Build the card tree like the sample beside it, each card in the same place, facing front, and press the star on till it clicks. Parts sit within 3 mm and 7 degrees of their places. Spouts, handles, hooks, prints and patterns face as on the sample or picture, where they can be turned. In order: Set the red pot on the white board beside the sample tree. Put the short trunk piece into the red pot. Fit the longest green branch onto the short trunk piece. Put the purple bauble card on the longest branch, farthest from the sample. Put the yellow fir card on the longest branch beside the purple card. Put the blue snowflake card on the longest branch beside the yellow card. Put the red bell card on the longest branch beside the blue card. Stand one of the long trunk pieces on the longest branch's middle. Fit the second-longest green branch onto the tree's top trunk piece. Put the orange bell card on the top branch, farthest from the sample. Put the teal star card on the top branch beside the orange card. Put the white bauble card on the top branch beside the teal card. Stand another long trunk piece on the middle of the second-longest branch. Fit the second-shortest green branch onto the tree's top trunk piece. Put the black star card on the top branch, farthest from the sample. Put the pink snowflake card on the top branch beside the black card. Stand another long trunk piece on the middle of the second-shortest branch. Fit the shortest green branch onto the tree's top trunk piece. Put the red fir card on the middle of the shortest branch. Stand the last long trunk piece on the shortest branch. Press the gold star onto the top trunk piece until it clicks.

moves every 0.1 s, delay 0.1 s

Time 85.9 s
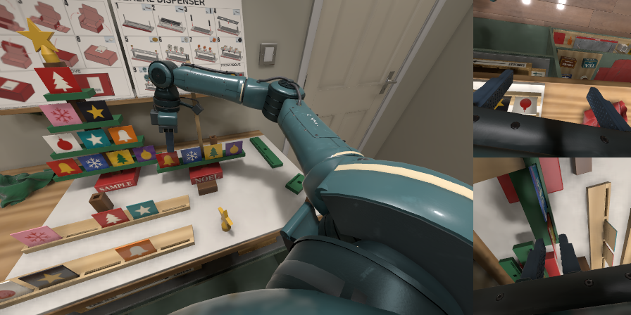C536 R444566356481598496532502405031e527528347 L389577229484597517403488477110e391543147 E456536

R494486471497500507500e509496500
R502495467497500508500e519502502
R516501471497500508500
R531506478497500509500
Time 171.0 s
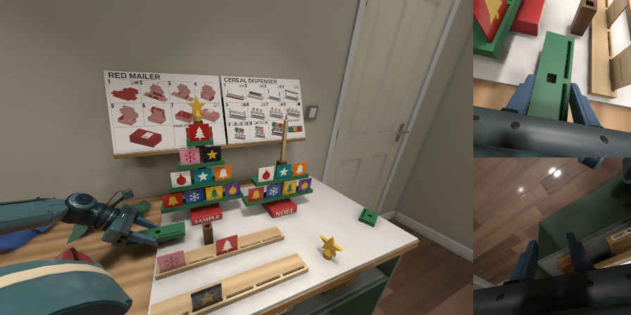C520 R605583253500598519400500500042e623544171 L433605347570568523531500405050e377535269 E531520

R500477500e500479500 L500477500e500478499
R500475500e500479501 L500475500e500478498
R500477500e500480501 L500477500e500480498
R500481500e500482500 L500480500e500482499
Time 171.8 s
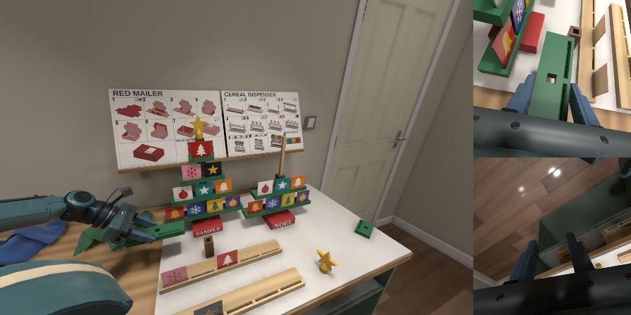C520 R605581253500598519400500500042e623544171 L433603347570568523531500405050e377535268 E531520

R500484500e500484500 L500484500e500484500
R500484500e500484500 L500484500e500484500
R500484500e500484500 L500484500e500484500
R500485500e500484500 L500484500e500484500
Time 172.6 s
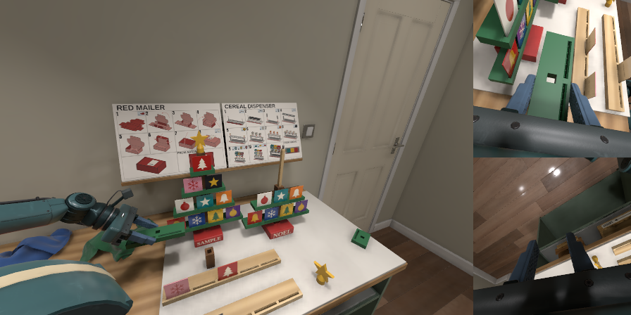C520 R605583253500598519400500500042e623543171 L433605347570568523531500405050e377535269 E531520

hold
L500499500
B501499501
B504496503
B509491506
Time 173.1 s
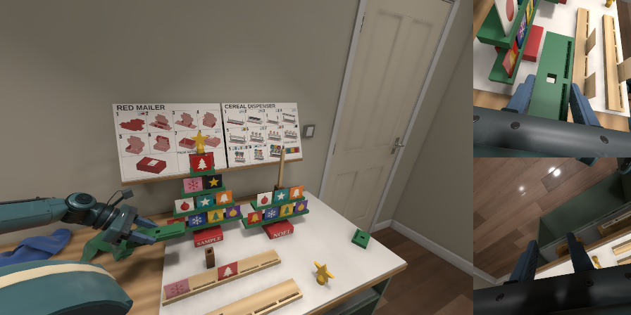C520 R605583253500598519400500500042e623543171 L433605347570567523531500405050e377535269 E531520

B515485511
B521479515
B525474519
B529470522
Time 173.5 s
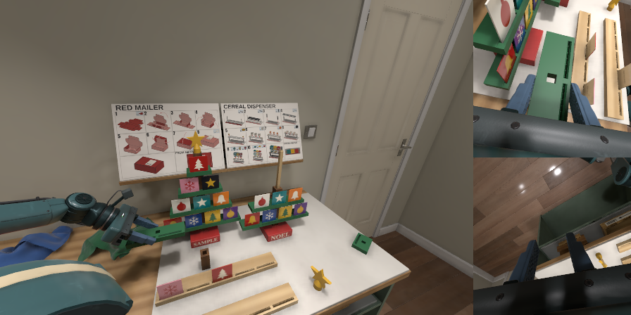C520 R605583253500598519400500500042e623543171 L433605347570567523531500405050e377535269 E531520

B533468524
B535466525
B536465526
B535465526
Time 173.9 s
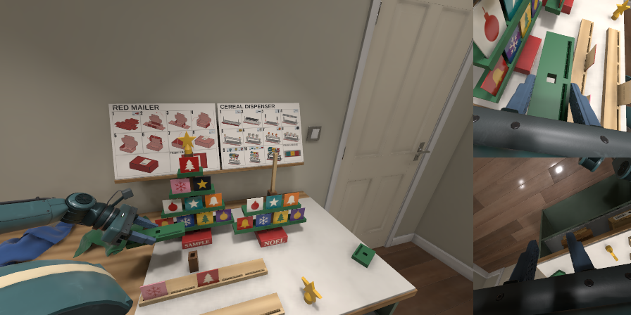C520 R605583253500598519400500500042e622543171 L433605347570568523531500405050e377535269 E531520

B534467525
B531469523
B527473520
B522477517
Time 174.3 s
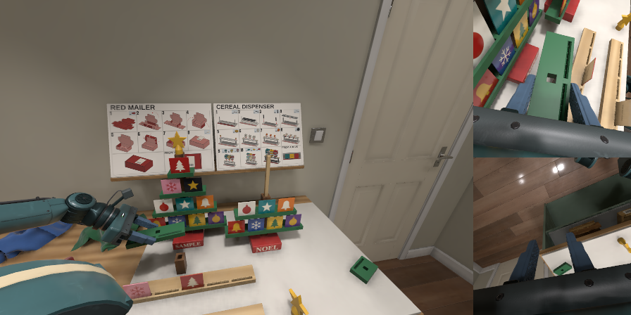C520 R605583253500598519400500500042e620543169 L433605347570568523531500405050e375535269 E531520

B518482514
B512487510
B506494505
B502497502
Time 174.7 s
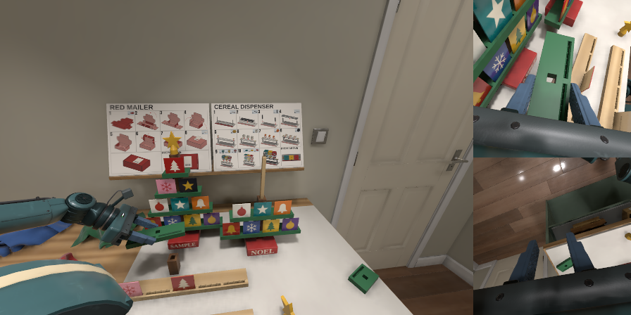C520 R605583253500598519400500500042e622543171 L433605347570568523531500405050e376535269 E531520

B503495502
B506489506
B510484510
B513479513
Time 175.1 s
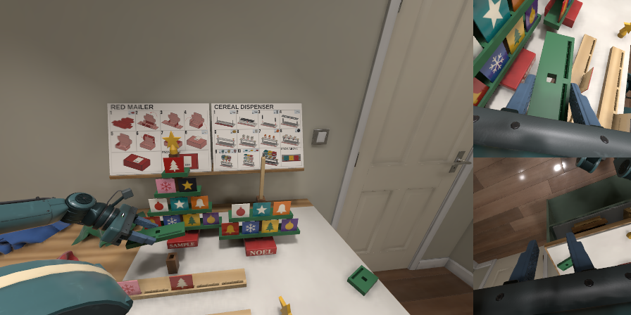C520 R605583253500598519400500500042e622543171 L433605347570568523531500405050e377535269 E531520

B516474515
B518470517
B520467519
B522465520
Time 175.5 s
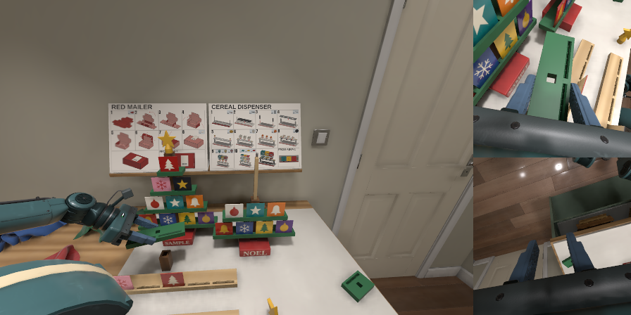C520 R605583253500598519400500500042e622543171 L433605347570568523531500405050e377535269 E531520

B523464521
B523463522
B522464522
B521465521
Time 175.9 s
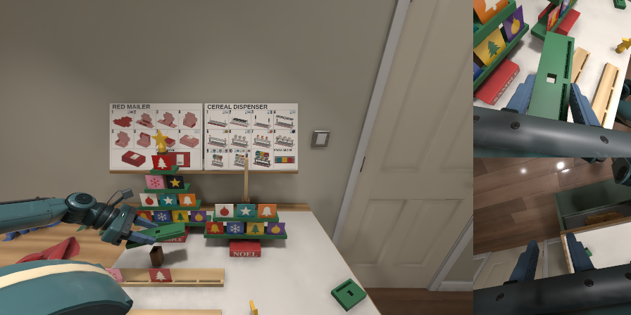C520 R605583253500598519400500500042e622543171 L433604347570568523531500405050e377535269 E531520

B520467519
B519469518
B517473516
B514477514
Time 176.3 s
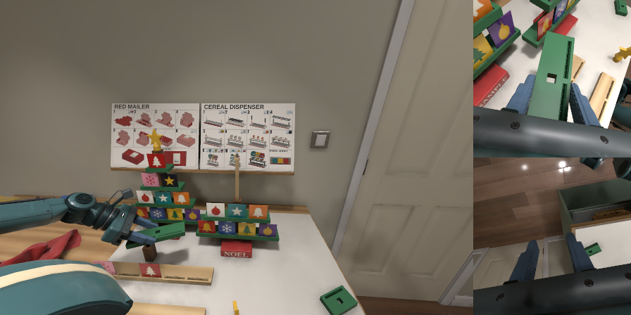C520 R605583253500598519400500500042e622543171 L433604347570568523531500405050e377535269 E531520

B511482511
B508487508
B505492504
hold
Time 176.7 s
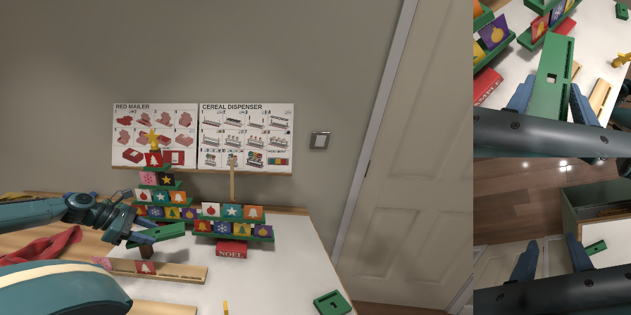C520 R605583253500598519400500500042e622543171 L433604347570568523531500405050e376535269 E531520

hold
hold
hold
hold
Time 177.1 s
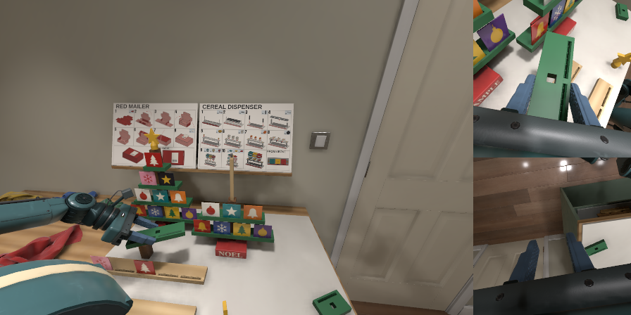C520 R605583253500598519400500500042e623543171 L433605347570568523531500405050e377535269 E531520

L510489501500502500500
L521476503500504500500
L530466504500506500500
L536461504500507499500
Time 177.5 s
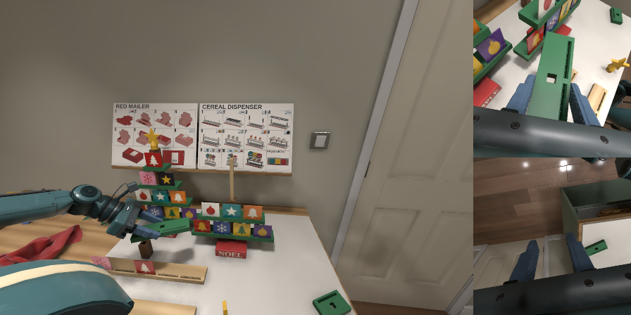C520 R605583253500598519400500500042e622543171 L441596348571568519526500403050e378533271 E531520

L538457504500508499500
L538457505500508499500
L538457505500507499500
L538457505500507499500
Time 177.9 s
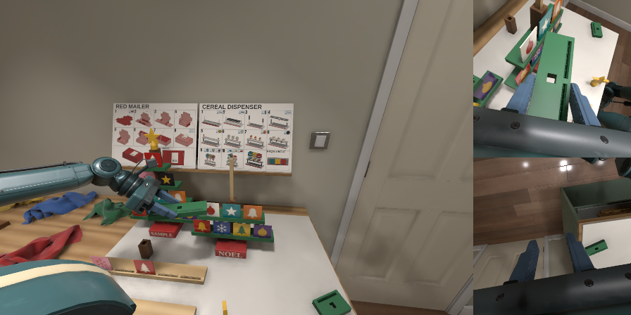C520 R605583253500598519400500500042e622543171 L457578351573568511515500401050e379534280 E531520

L537457505500508499500
L537457505500508499500
L537457505500507499500
L537457505500507499500
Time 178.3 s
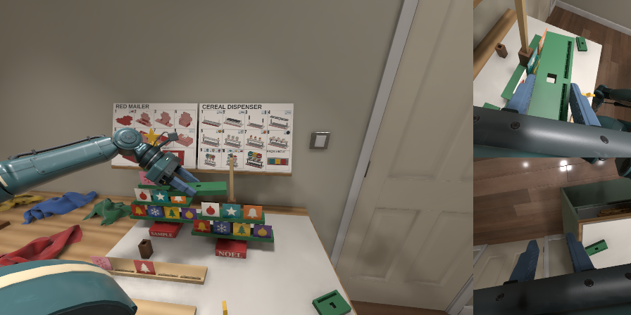C520 R605583253500598519400500500042e623543171 L472560353574568502503500400050e385542296 E531520

L537457505500507498500e537532557
L536458505500507498500e544521554
L533462504500507499500
L528469502500506500500
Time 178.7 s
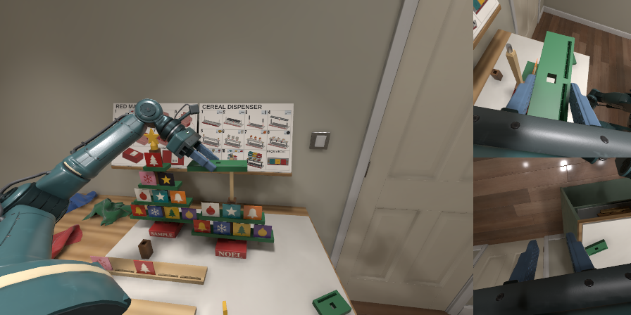C520 R605583253500598519400500500042e623543171 L486544355574567495494500400050e397551314 E531520

L517482501
hold
hold
hold
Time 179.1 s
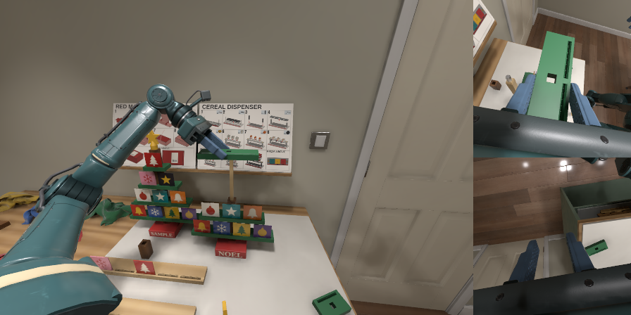C520 R605583253500598519400500500042e623543171 L492538356574567493490500400050e408551323 E531520

hold
hold
L501501514500501500500
L502501529
L503501534500501500500
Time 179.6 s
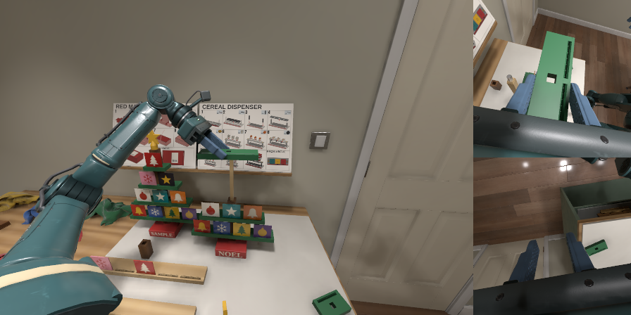C520 R605583253500598520400500500042e623543171 L492538360574567492489500401050e412551326 E531520

L503501531
L502502522501501501500
L502503515
L501505508500500500500
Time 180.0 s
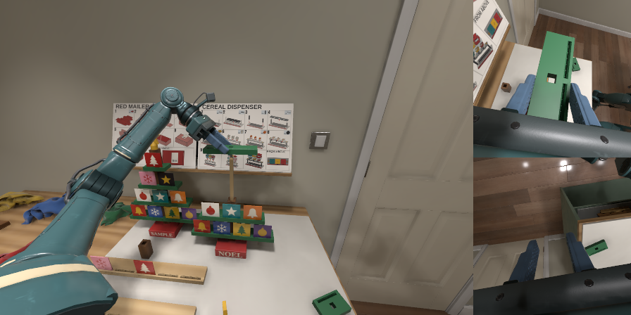C520 R605583253500598519400500500042e622543171 L493539371573568491487500401050e419550330 E531520

L500507503
L499509501
L500509500
hold
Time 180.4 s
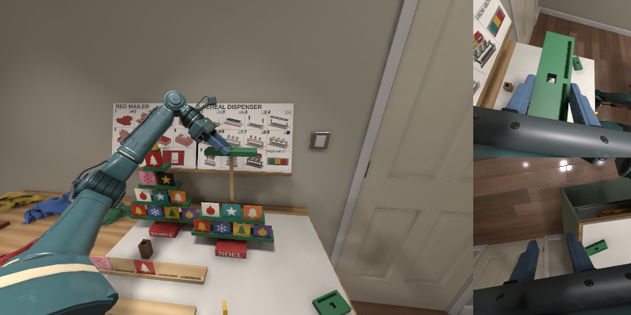C520 R605583253500598519400500500042e623543171 L493542372573568491488500401050e418552329 E531520

L500501500
hold
hold
L500506500
L500514500
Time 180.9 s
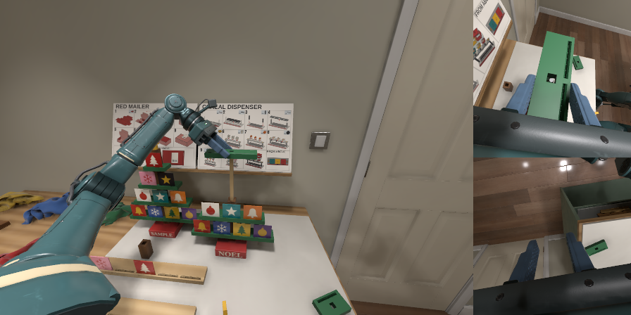C520 R605583253500598519400500500042e622543171 L493543372573568491488500401050e417552329 E531520

L500523500
L499531500
L500540500
L500545500
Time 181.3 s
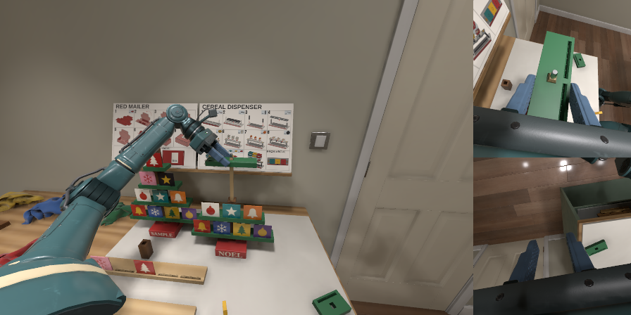C520 R605583253500598519400500500042e622543171 L493554372573567491488500401050e413557326 E531520

L500548500
L500549500501500500500
L500545500
L500538500e492505493
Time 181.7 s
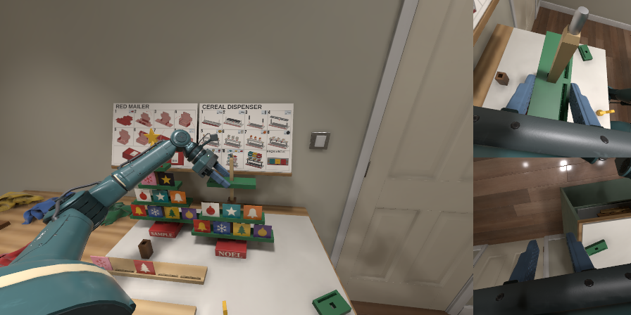C520 R605583253500598519400500500042e623543171 L493575372573567491487501401050e407563321 E531520

L500527500500500501500
L500517500
L500508500
hold
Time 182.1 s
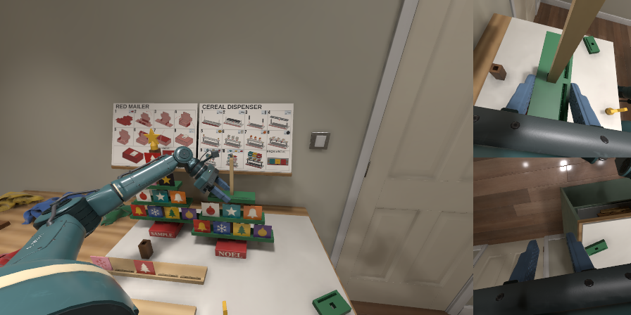C520 R605583253500598519400500500042e622543171 L493586372573568491487500401050e406564320 E531520

hold
L500500500500500500513
hold
hold
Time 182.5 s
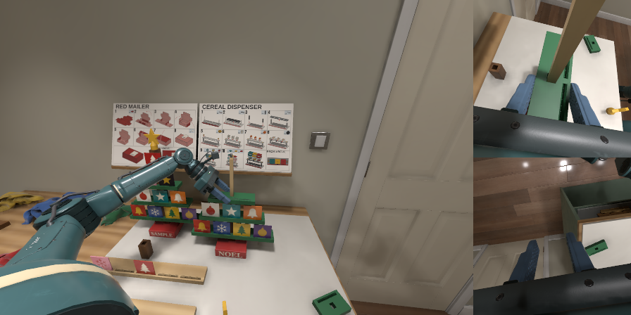C520 R605583253500598519400500500042e622543171 L493586372573568491487501401057e406564320 E531520

hold
L498498501
L489490502
L477481501500499501462
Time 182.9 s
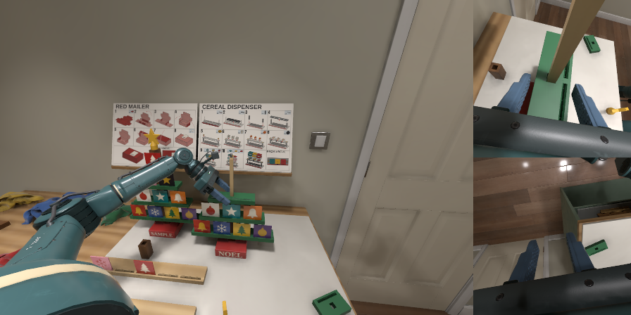C520 R605583253500598519400500500042e622543171 L492585372573568491487500401063e405563320 E531520

L466475497500498504500
L459475492501496508500
L456481483501495511500
L454489474501495513500
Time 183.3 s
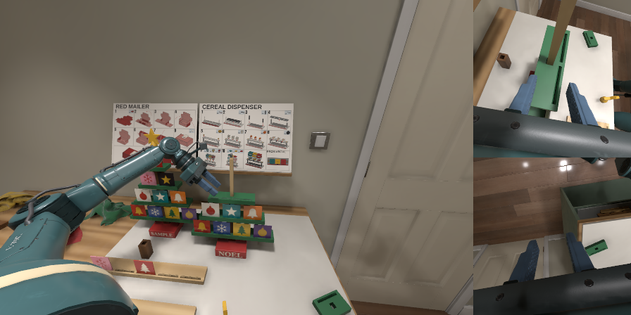C520 R605583253500598519400500500042e622543171 L477575370568573495492501400036e396555313 E531520

L454499468501496514500
L455506466500498514500
L458515466500499514500
L460522467500500513500e483467458
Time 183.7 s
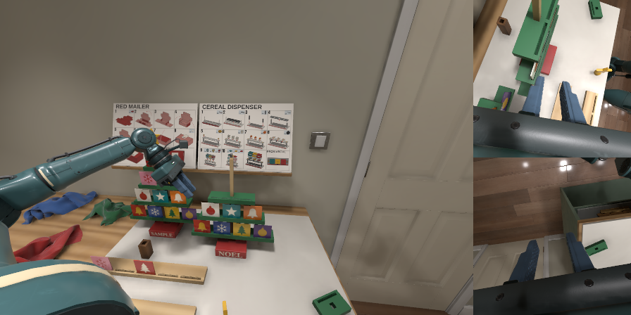C520 R605583253500598519400500500042e623543171 L458575357552585499497500400025e384539295 E531520

L461527467500501513500e488471460
L461529468500502513500e492475463
L462532469500502514500
L464533469501502514500
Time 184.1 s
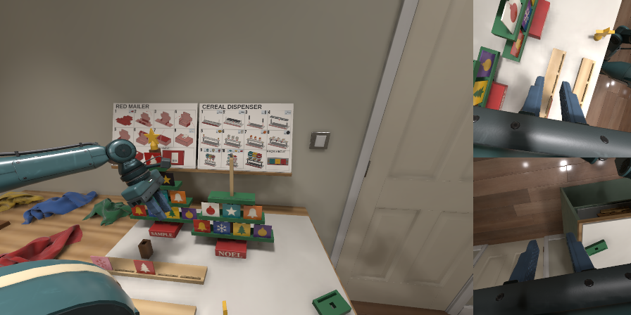C520 R605583253500598519400500500042e622543171 L441587342535594499496500400025e380528279 E531520

L464534469501503514500
L464534470500503513500
L464534471500502513500
L464535471501502513500
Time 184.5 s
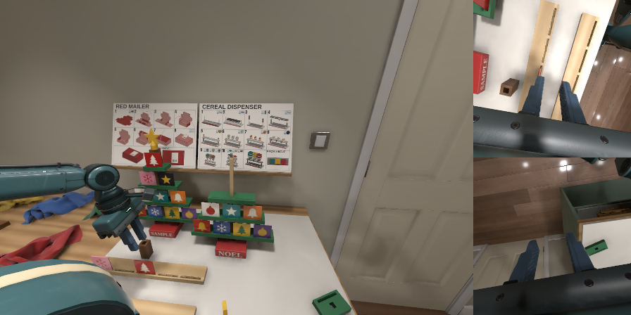C520 R605583253500598519400500500042e622543171 L426601329517599499492500400025e381519268 E531520

L465534471501502513500
L466534472501501513500e504489493
L470530476501500511500e503494497
L475525481501499509500
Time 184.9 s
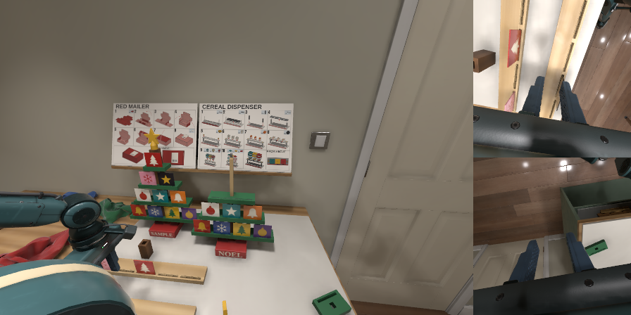C520 R605583253500598519400500500042e622543171 L411616317498600500490500401025e383515265 E531520

L485514489
L495505496500500502500
hold
hold
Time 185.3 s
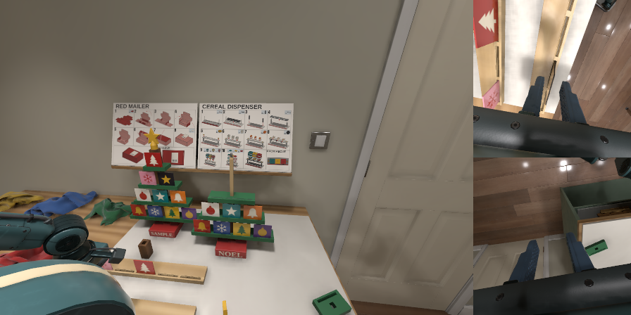C520 R605583253500598519400500500042e622543171 L406621312492600501490500400025e384514265 E531520

L499511500498500500500
L498522500497501501500
L498524500
L499517500
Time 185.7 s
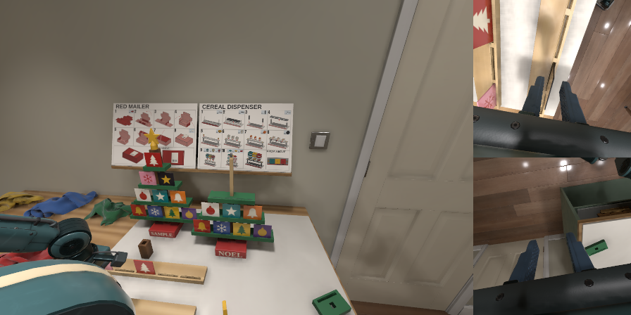C520 R605583253500598519400500500042e623543171 L405627312491600498489497401025e383517271 E531520

L500509500
hold
hold
L500499500500500499476
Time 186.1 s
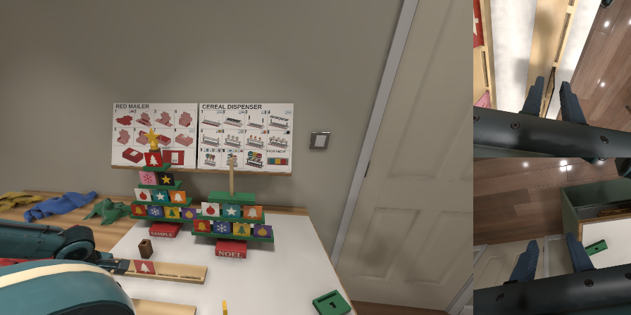C520 R605583253500598519400500500042e622543171 L405630312490600498489497401025e382519273 E531520

hold
L500500500
hold
hold
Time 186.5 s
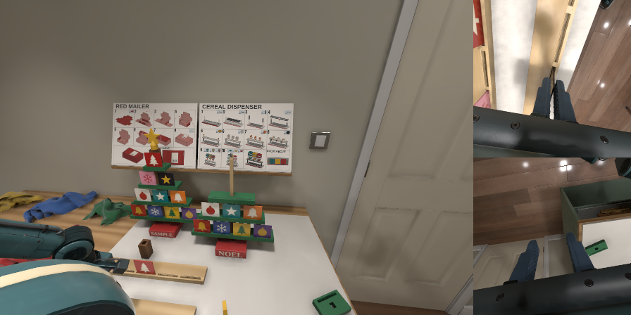C520 R605583253500598519400500500042e622543171 L405630312491600498489497401002e382518272 E531520

hold
hold
hold
Le497505496
L500500500e493513489
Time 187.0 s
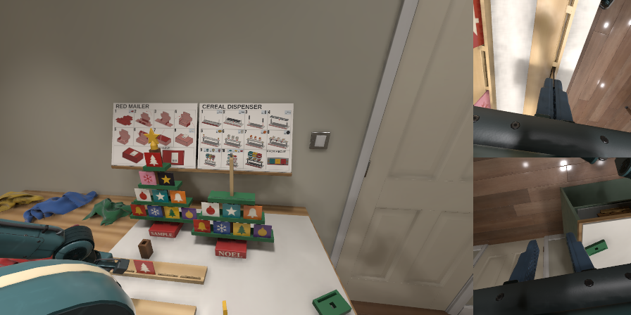C520 R605583253500598519400500500042e622543171 L405630312491600498489497401001e382519272 E531520

L499500500500499501500e491518485
Le492520485
Le492520483
L499500500e493521483
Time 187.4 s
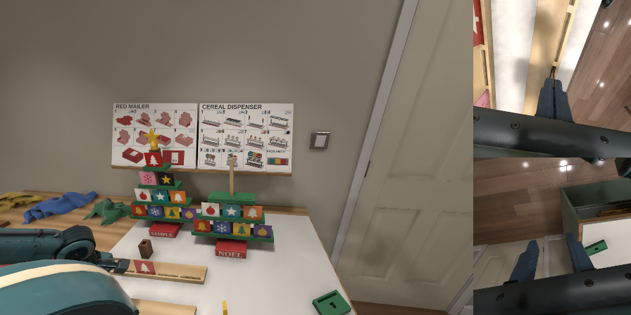C520 R605583253500598519400500500042e622543171 L405630312491600498490497401001e378527265 E531520

Le494523484
Le494523483
L499500499e496524484
Le497524484
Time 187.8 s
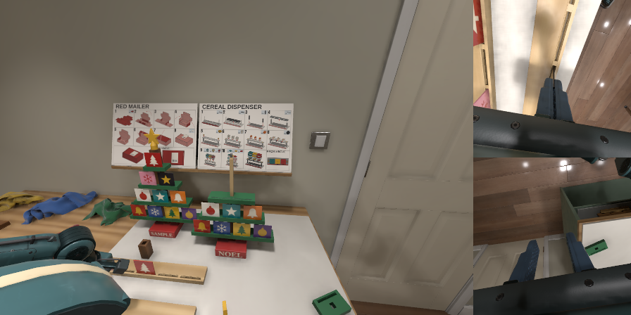C520 R605583253500598519400500500042e622544171 L405630312491600498490497401001e376535260 E531520

Le498526485
L499499500e499528485
Re500500500 L499500500e501527486
L499500499500499500500e502530485
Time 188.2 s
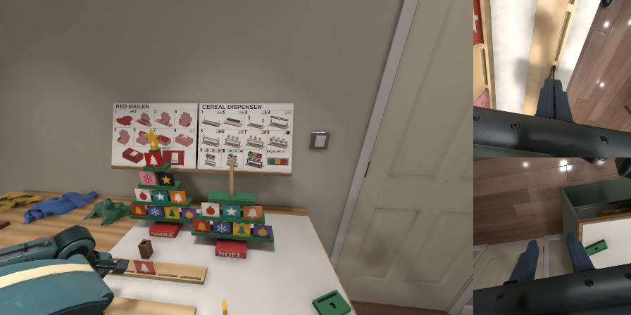C520 R605583253500598519400500500042e622543171 L405630312491600498489497401001e376549252 E531520

L499500499e503529486
Le505530490
Le505527491
hold
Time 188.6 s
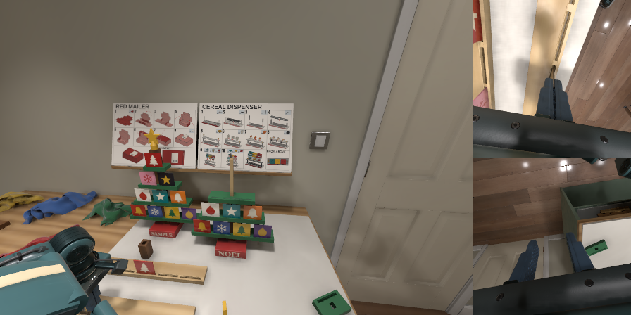C520 R605583253500598519400500500042e622543171 L405630312491600498490497401001e377561247 E531520

hold
L500490500
L502479500e500499498
L514474502e499501506
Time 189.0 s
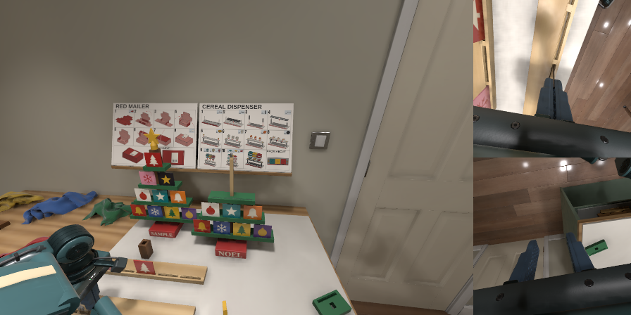C520 R605583253500598519400500500042e623543171 L405627312491600498490497401001e378562246 E531520

L527472505e497500519
L539472508500501500500e496500533
L547473509
L550474509500500499500
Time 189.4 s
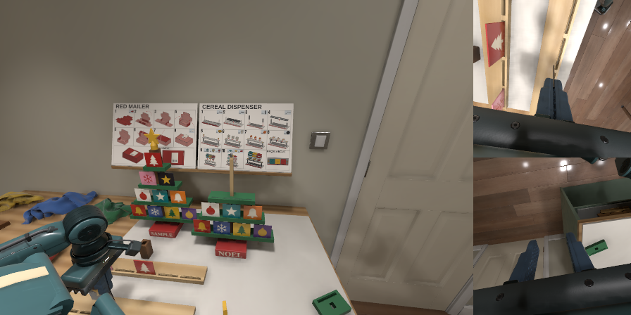C520 R605583253500598519400500500042e623543171 L420614315491600499489498401001e376562259 E531520

L550474510500500499500
L550474512
L550474514500501499500
L549474516
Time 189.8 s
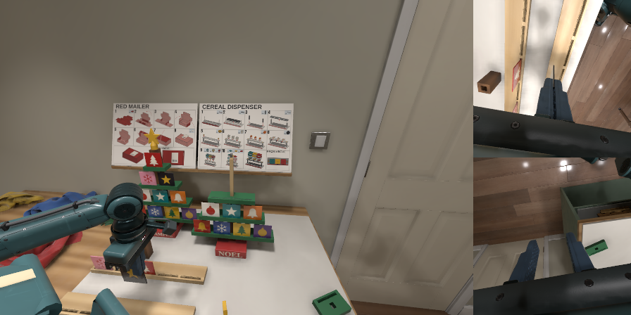C520 R605583253500598519400500500042e623543171 L439604320490600499489498401001e378558279 E531520

L548474519
L547474522500500499500
L545474524
L545475524e537472541
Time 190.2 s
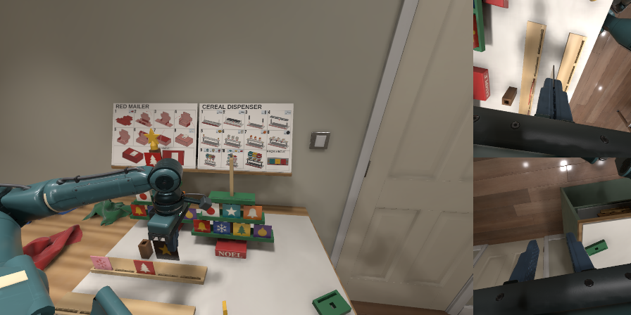C520 R605583253500598519400500500042e622543171 L461591330490600499489498401001e394544310 E531520

L546476523500501499500e540473536
L547476522e542474531
L548477521e544476527
L548478520501500499500e544477522
